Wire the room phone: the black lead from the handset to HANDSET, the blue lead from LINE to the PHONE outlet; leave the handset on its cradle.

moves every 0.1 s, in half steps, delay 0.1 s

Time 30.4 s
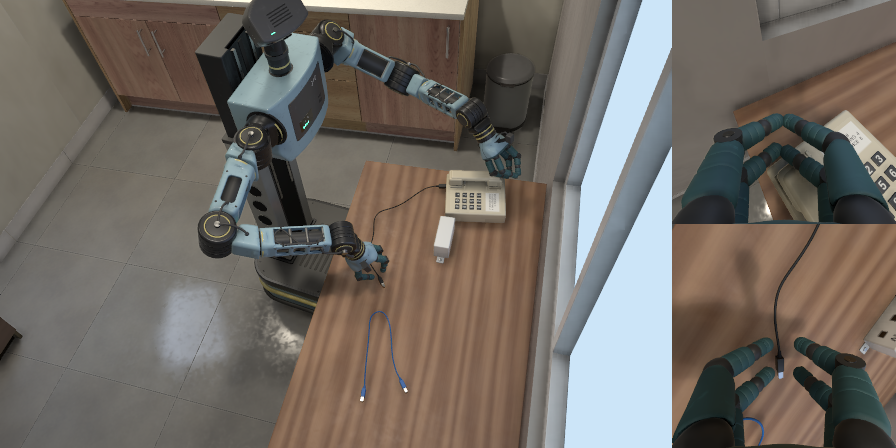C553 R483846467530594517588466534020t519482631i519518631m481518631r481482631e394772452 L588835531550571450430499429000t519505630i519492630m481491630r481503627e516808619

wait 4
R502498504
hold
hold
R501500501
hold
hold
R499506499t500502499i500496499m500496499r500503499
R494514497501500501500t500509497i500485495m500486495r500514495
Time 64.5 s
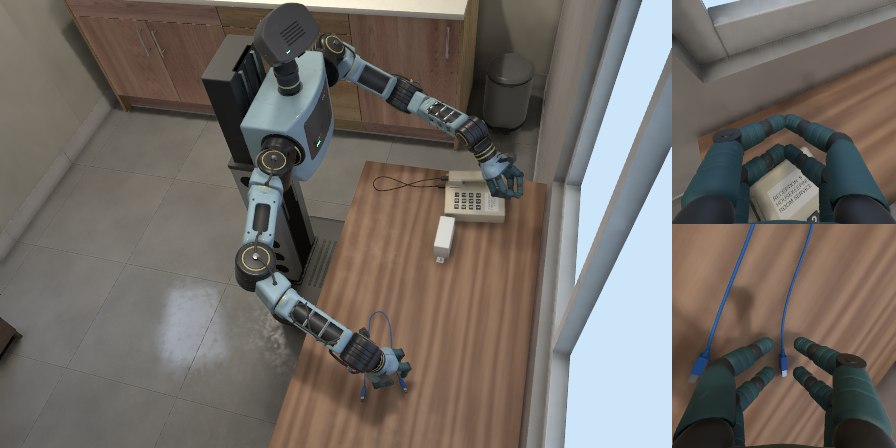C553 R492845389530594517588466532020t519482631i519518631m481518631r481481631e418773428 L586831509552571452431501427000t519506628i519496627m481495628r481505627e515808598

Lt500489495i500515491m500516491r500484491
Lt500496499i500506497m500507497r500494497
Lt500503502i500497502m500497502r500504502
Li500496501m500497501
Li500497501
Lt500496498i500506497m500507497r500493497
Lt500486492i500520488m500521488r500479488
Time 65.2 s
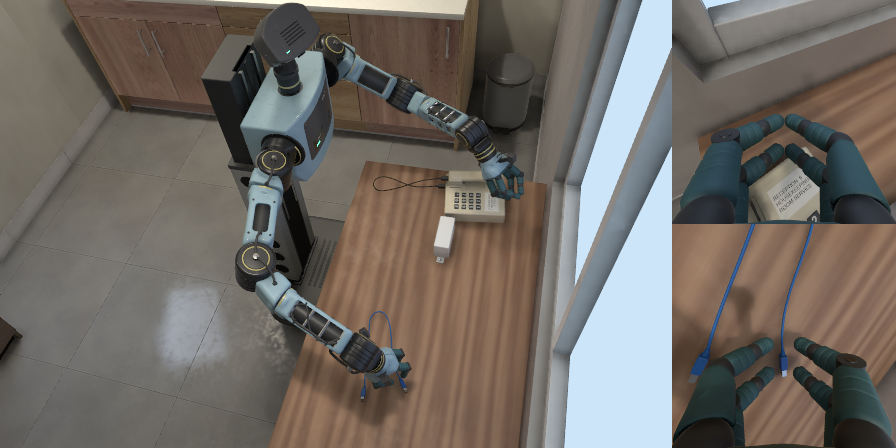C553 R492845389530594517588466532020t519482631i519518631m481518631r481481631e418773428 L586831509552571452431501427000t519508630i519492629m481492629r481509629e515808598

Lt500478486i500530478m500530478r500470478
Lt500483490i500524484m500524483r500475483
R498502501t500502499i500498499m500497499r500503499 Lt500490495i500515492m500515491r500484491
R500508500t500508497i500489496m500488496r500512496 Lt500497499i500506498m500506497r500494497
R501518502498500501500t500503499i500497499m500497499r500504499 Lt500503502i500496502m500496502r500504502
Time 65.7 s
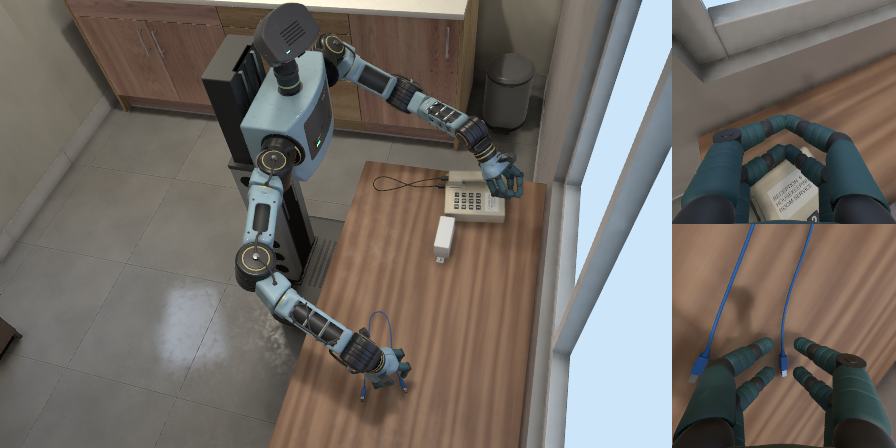C553 R492845389530594517588466532019t519482631i519518631m481518631r481482631e418773428 L586831509552571452431501427000t519506628i519496627m481496628r481506628e515808598

R501526502t500508497i500488496m500488495r500513495 Lt500503501r500504501
R500530503t500498501i500502501m500501501r500499501 Lm500497501
R498528501t500505498i500492497m500491497r500509497 Lt500497499i500504498m500504498r500496498
R500522503t500498502i500502502m500503502r500498502 Lt500487494i500518490m500519489r500481490
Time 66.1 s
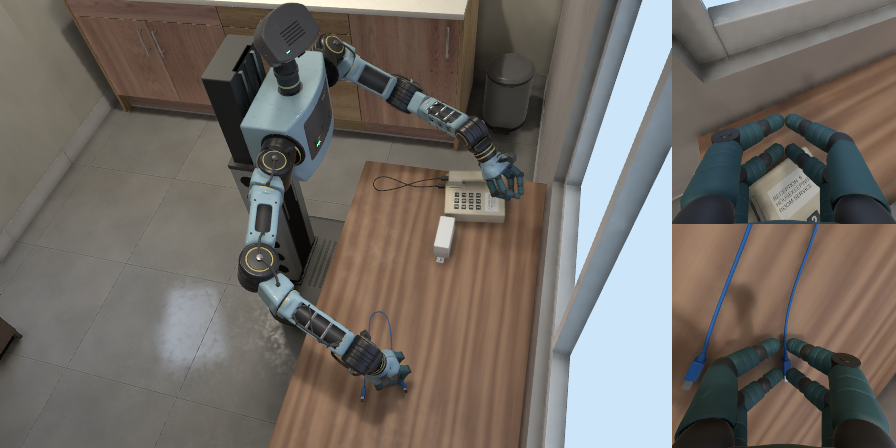C553 R492849389529594516589467532004t519489629i519509628m481508628r481492628e420774428 L586831509552571452431501427000t519509630i519492629m481492629r481509629e515808598

R503516503t500504499i500494498m500495498r500506498 Lt500479488i500530480m500530479r500470480
R507508505500498503500t500496502i500506503m500507503r500493503e520500499 Li500526482m500526482r500473482
R512508508500498506500m500508504 Lt500488493i500518489m500518489r500482489
R518508508498500513500m500510505 L500500500t500495498i500508496m500509496r500491496
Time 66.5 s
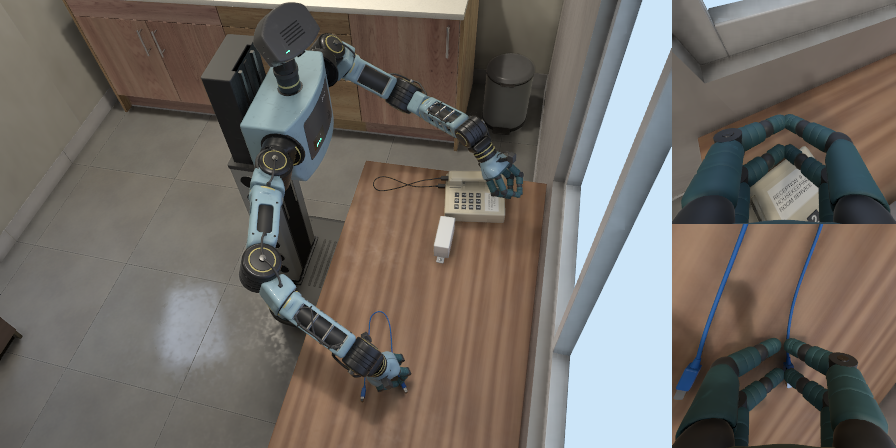C553 R492852389530594516589467532002t519490629i519508628m481507628r481493629e421775428 L586831510552571452431501427000t519506628i519496627m481496628r481506628e515808598

R523510512494500521500m500512505 Lt500501501i500499501m500499501r500501501
R523512512491500532500m500511505 Lt500503501i500496501m500497501r500503501
R522510510487500540500 Li500497501r500503501
R520506511486500541500m500499500
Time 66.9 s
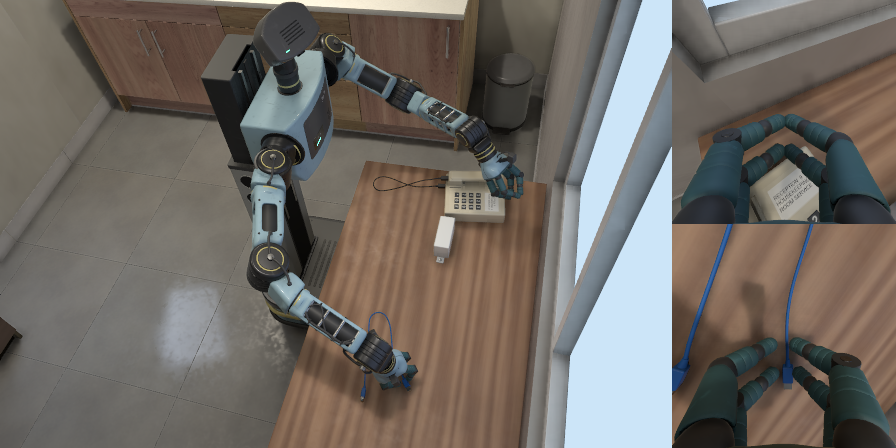C553 R495853390521597514591476534012t519486631i519513631m481518632r481488630e426775427 L586831510552571452431501427000t519508630i519494628m481494629r481508629e515808598

R516506510486500536500m500496498 Lt500492496i500511494m500511494r500489494
R513504509489500528500m500495498r500497501 Lt500482491i500524485m500524485r500475485
Lt500479487i500530479m500530479r500470479
Lt500485492i500522486m500522486r500478486
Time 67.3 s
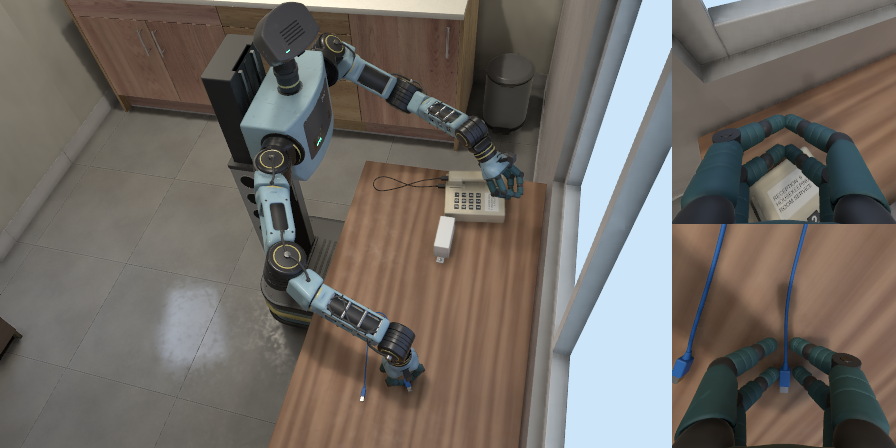C553 R498853391502600506594496534012t519486631i519514631m481517632r481486630e436775428 L586831510552571452431501427000t519506628i519495627m481495628r481506628e515808598

R500502503m500498500r500500501 Lt500492496i500513493m500513493r500487493
Lt500499500i500503499m500503499r500496499
Lt500503502i500496502m500496502r500503502
Rr500501501 Lt500503501r500503501
hold
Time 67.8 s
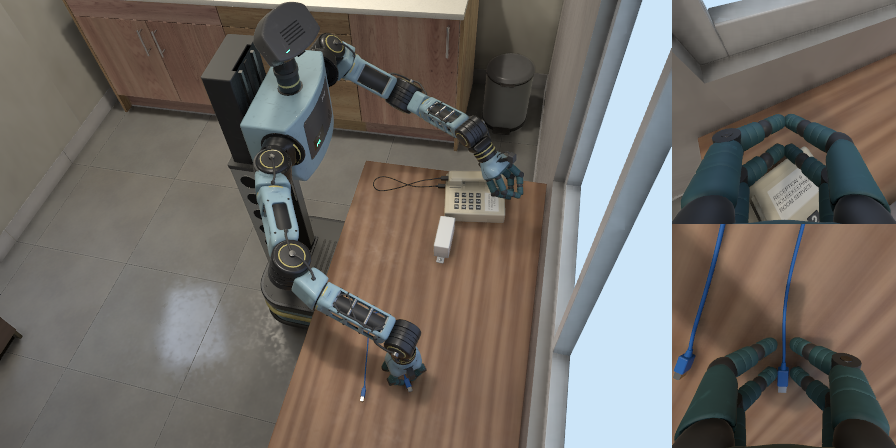C553 R498853391498600505594500534012t519486631i519514631m481514631r481485631e437775429 L586831510552571452431501427000t519508630i519493628m481493629r481508629e515808598

Lt500499500i500500501m500501500r500501500
Rr500501500 Lt500489495i500515492m500515492r500485492
Rt500504500i500496500m500495500r500506500 Lt500480489i500528482m500527482r500473483
R500504500 Lt500479487i500530478m500529478r500470479
Rt500504501m500497500 Lt500486492i500521487m500521487r500479487
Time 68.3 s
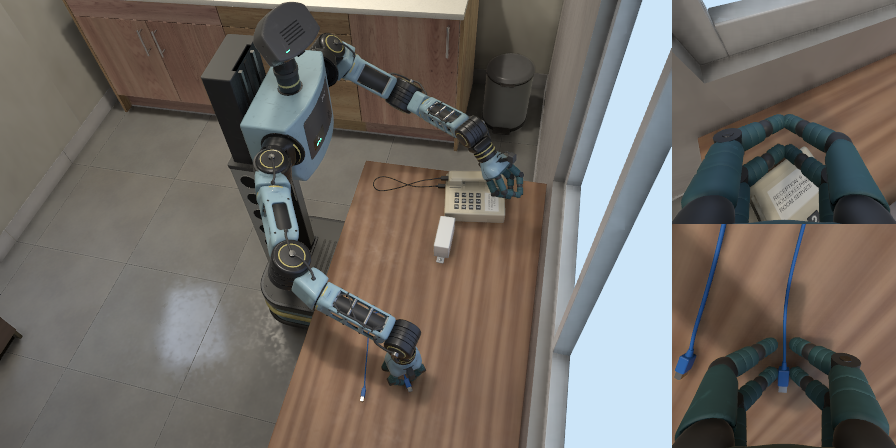C553 R498853391498600505594500534009t519487631i519512631m481513631r481485632e437775429 L586831510552571452431501427000t519505628i519495628m481496628r481506628e515808598

R502504499t500504500i500496500m500500499r500501499 Lt500493497i500512494m500512494r500488494
Rt500505500i500496500 Lt500499500i500502499m500502499r500498499
R501500502t500506500i500496500m500500499 Lt500503501i500497501m500497501r500503501
R500492503t500505500i500496500 Lt500503501r500503501
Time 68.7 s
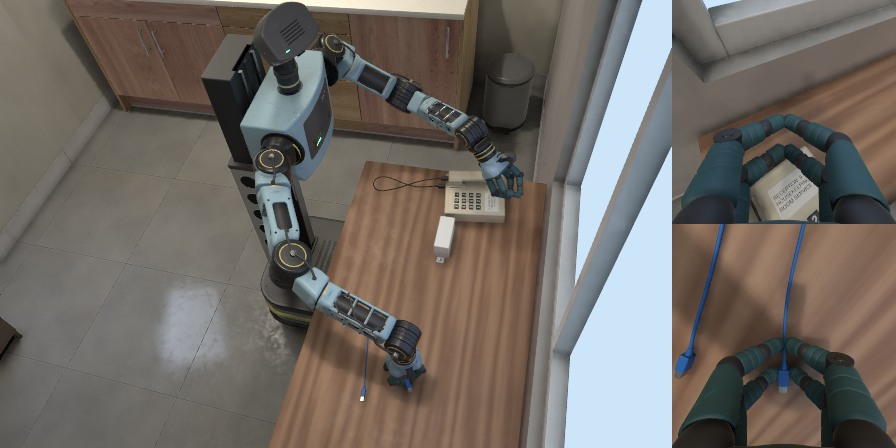C553 R498853391498600505594500534000t519493631i519508631m481513631r481486631e438776429 L586831510552571452431501427000t519506629i519494628m481494628r481507628e515808598

R498470501t500505500i500495500
R498450501t500506499 Lt500495498i500507497m500507497r500493497
R498440504i500493499 Lt500485492i500521488m500521488r500479488
R498444504t500504499i500494499 Lt500478486i500530478m500530478r500470478
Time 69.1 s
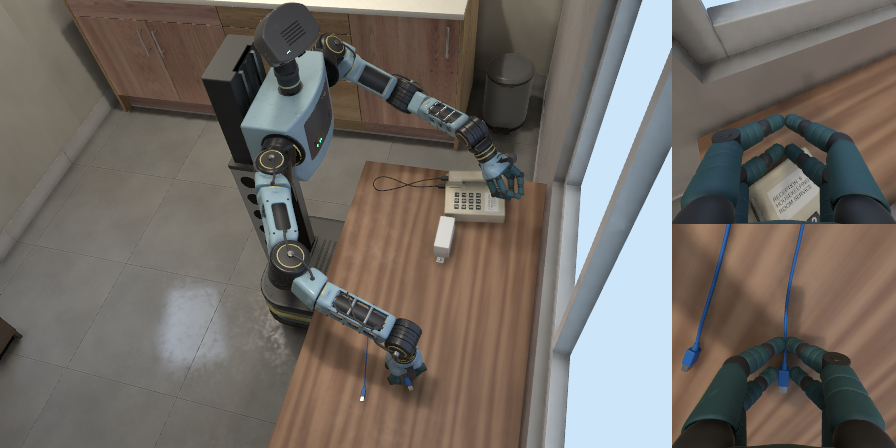C553 R499849391498600505594500534000t519495632i519508633m481513631r481486631e437775428 L586831509552571452431501427000t519507629i519494628m481494628r481507628e515808598

R500462503t500513493i500481490m500485493r500516493 Lt500483490i500525483m500525483r500475483
Rt500522487i500469480m500472485r500529485 Lt500490495i500516491m500516491r500484491
Rt500528482i500462471m500464477r500536477 Lt500497499i500506497m500506497r500494497
Rt500526482 Lt500503502i500497502m500497502r500503502
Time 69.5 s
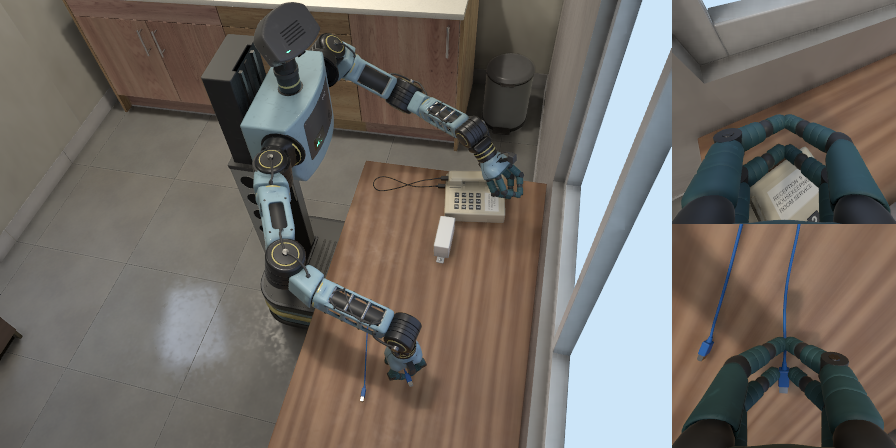C553 R499843391498600505594500534000t519496632i519507632m481512630r481488630e435773428 L586831509552571452431501427000t519505628i519495627m481496628r481506628e515808598

Rm500466478 Lt500503501i500496501m500496501r500503501
hold
Rt500525483 Lt500495497i500507496m500507496r500493496
Lt500485492i500521487m500521487r500479487
Lt500479487i500530479m500530478r500470479
